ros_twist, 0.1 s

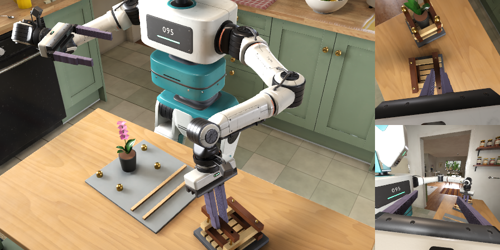R 412 -54 383, -37 93 -7, 93 36 -13, 128. L 547 489 110, 8 28 -96, 97 -25 0, 17. Base. Camera 1130 837 952, -62 -48 -61, -61 80 -1

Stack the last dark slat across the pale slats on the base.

right_twist: {linear: {x: 0.000, y: 0.000, z: 0.000}, angular: {x: 0.00, y: 0.00, z: 0.00}}
right_gripper: {position: 0.128}
left_twist: {linear: {x: 0.000, y: 0.000, z: -0.011}, angular: {x: 0.00, y: 0.00, z: 0.00}}
left_gripper: {position: 0.000}
cmd_vel: {linear: {x: 0.000, y: 0.000}, angular: {z: 0.00}}
